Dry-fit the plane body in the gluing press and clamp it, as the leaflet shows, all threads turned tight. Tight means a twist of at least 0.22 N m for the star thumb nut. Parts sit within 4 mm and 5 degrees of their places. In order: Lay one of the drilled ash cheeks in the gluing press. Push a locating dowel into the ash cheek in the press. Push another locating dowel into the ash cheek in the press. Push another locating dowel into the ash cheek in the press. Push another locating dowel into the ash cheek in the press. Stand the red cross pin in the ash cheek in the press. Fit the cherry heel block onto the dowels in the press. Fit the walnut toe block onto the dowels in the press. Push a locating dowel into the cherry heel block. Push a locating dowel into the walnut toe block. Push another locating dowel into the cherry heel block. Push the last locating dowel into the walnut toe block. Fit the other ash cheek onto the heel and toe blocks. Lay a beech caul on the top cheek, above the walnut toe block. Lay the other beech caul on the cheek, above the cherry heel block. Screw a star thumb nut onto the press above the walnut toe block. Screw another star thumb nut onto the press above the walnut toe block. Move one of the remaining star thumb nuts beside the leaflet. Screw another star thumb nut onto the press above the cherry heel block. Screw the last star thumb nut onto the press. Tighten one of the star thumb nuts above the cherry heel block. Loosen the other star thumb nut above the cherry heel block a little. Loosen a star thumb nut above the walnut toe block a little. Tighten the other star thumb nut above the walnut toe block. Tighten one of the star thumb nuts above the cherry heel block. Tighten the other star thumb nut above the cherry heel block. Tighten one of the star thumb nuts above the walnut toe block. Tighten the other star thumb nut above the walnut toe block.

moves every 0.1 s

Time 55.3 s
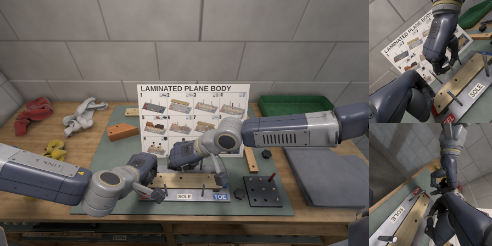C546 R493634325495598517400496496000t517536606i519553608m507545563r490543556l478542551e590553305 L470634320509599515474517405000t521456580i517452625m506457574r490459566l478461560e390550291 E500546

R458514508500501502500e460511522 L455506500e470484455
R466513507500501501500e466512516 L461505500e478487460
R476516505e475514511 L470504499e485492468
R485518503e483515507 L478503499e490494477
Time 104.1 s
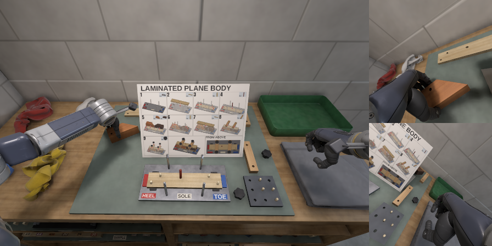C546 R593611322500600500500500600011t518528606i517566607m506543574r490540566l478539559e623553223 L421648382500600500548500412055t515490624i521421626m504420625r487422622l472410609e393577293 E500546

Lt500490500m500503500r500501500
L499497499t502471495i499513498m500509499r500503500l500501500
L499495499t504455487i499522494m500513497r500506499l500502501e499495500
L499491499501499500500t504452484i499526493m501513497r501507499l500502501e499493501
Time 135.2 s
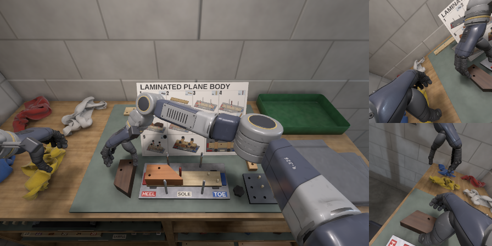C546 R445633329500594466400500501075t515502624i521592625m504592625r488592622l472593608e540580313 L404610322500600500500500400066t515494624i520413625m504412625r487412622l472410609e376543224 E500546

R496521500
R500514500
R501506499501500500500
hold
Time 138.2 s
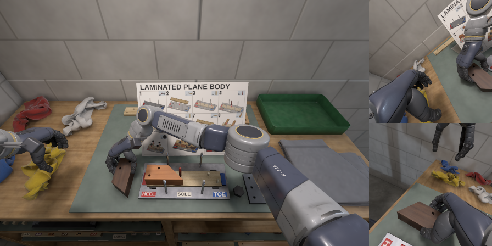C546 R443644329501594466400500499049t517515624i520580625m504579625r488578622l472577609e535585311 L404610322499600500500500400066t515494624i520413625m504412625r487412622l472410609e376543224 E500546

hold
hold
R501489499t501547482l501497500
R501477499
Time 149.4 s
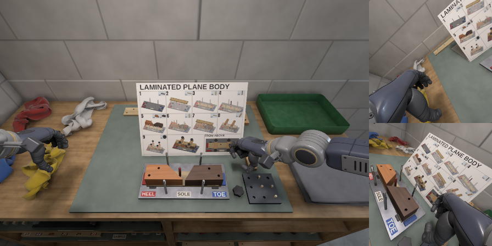C546 R545632330480598494449495586015t517525607i517567608m506543574r490540566l479539560e620545266 L404610322499600500500500400066t515494624i520413625m504412625r487412622l472410609e375542224 E500546

R522513499503484496500t499496500i500499500r500501500e512536480
R524514499504483495500t500501500i500499500
R524515498504482495500
R523516497504482494500t501504500
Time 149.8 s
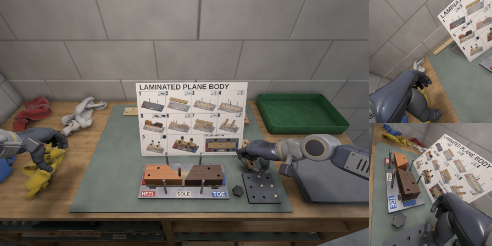C546 R555639330488599495429495570015t517525607i517566608m506543574r490541566l479539559e624561258 L404610322499600500500500400066t515494624i520413625m504412625r487412622l472410609e375542224 E500546

R521516497504483494500t500503499i500497499
R519515497503484495500t501511496i502488495m500500498r500500498l500500499
R517514496503486496500t500502500i500499500m500500501r500499500l500500501
R516512497503488496500i499504501m500500501e499510498
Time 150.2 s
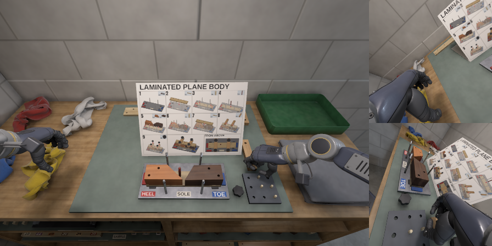C546 R564645328496600498415497552006t517531605i518561606m506543574r490540566l478539559e624571254 L404610322499600500500500400066t515494624i520413625m504412625r487412622l472410609e375542224 E500546

R513511497502489496500r500500501e499505502
R509510497501492497500
R506508498501495498500
R504507499
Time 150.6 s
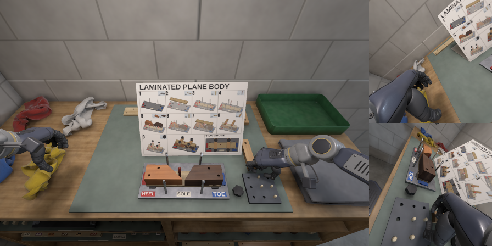C546 R567649328500600500410500543011t517528606i517566607m506543574r490540566l478539560e624573254 L404610322499600500500500400066t515494624i520413625m504412625r487412622l472410609e375542224 E500546

R502507499501499499500
R501504499
hold
hold
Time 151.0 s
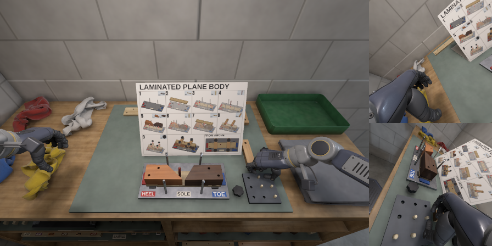C546 R568651328500600500409500542011t517528606i517566607m506543574r490540566l478539560e624574254 L404610322499600500500500400066t515494624i520413625m504412625r487412622l472410609e375542224 E500546

R500503499500499501500t500502500i500499500
R499508499t500505500i500496501
R499509499
R500508499i501495500
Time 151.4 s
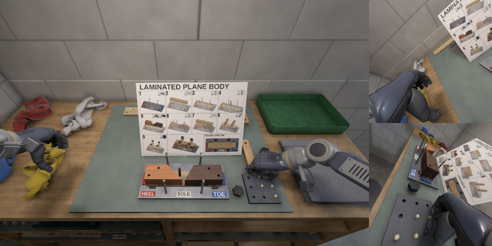C546 R568654328500600500409499542005t517532606i518562608m506543574r490540566l478539560e623577254 L404610322499600500500500400066t515494624i520413625m504412625r487412622l472410609e375542224 E500546

Ri501494500
Rt501501500i501494500
Rt500502500i500495500
Rt500503500i500494500
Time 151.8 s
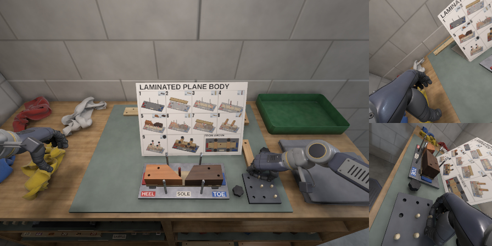C546 R568655328500600500409500542000t517534607i519556609m506543574r490540566l478539560e623578254 L404610322499600500500500400066t515494624i520413625m504412625r487412622l472410609e375542224 E500546

Rt500503500i501494499
Rt500499499i500498498
Rt501502498i501497497m500500499r500500498l501500498
Rt501505496i501496496m500500497r500500497
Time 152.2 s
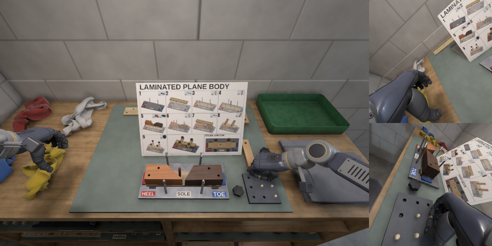C546 R568655328500600500409500542000t517534606i519554608m506543574r490540566l479539560e623577254 L404610322499600500500500400066t515494624i520413625m504412625r487412622l472410609e375542224 E500546

Rt501506497i501495497r500500497l501500497
R500495499t500506497i501494497m500500497r500500497
R500490499t500505498m500500497r500500497l500500498
R501486499m500500497r500500497l500500498e502489501
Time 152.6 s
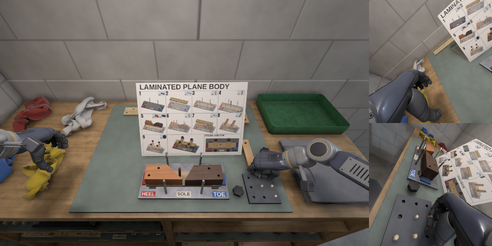C546 R567652328500600500409499542000t518536605i519554608m506543569r490540562l479540556e623577254 L404610322499600500500500400066t515494624i520413625m504412625r487412622l472410609e375542224 E500546

R501485499m500500497r500500497l500500498
R500490499
Rm500500497r500501497l500501498
hold
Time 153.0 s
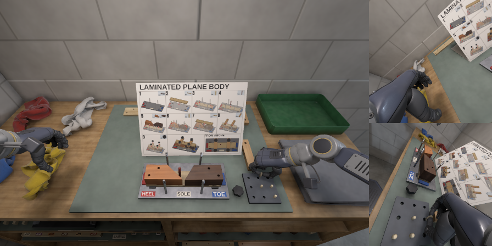C546 R568649328500600500409500542000t518536605i519554608m506543566r490541558l479540553e624573254 L404610322499600500500500400066t515494624i520413625m504412625r487412622l472410609e375542224 E500546

Rm500500497l500501498
hold
Rm500501498r500501499l500501498
R495497499t501508496i501491495m500502499l500501499
R487493499t501510495i502490494r499501499
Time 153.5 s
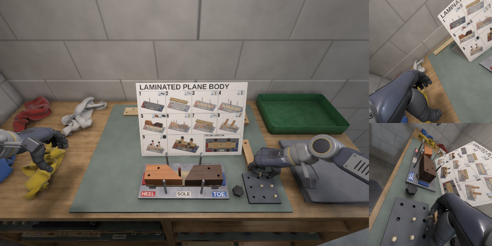C546 R566648328500600500409500542000t518536605i519554608m506545563r490542557l478542551e624573254 L404610322499600500500500400066t515494624i520413625m504412625r487412622l472410609e375542224 E500546

R477488498500501500500t501511495i502489494r499501499
R466483497e499484516
R459480497501501501500e498480520
R456478497e495479525
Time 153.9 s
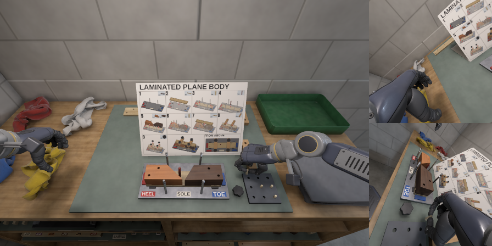C546 R551641327499600501410499543000t517536606i521553609m506545563r490542556l478542551e623567260 L404610322499600500500500400066t515494624i520413625m504412625r487412622l472410609e375542224 E500546

R454478497500501501500e492478530
R453478497500501501500e489476533
R453480497501501501500e485475535
R452483498501501502500e480477537
